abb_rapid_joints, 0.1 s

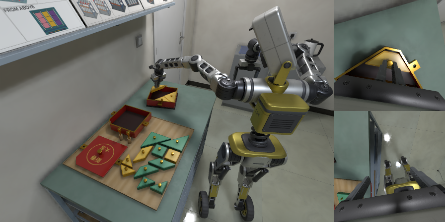R joints 110 5 -77 106 -67 98 -75, 274 52 1153, 0 0 -100, 0 -100 0, 110. L joints 95 22 118 46 73 59 -27, 502 623 947, 21 15 -97, 65 -76 2, 15. Torso joints 457. Base. Camera -727 479 1664, 78 4 -62, 6 -100 2
T_ROB_R: MoveAbsJ [109.7,4.7,-77.3,105.8,-67.0,97.7,-75.2], vmax, fine, tool0;
T_ROB_R: g_MoveTo 110.0;
T_ROB_L: MoveAbsJ [95.4,22.2,117.7,46.5,73.1,59.5,-26.6], vmax, fine, tool0;
T_ROB_L: g_MoveTo 14.7;
Set_torso [457.1];
Set_base [0.0,0.0,0.0];

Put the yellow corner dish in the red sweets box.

T_ROB_L: MoveAbsJ [92.4,23.0,119.1,44.5,74.1,57.9,-26.1], vmax, fine, tool0;
T_ROB_L: g_MoveTo 0.2;
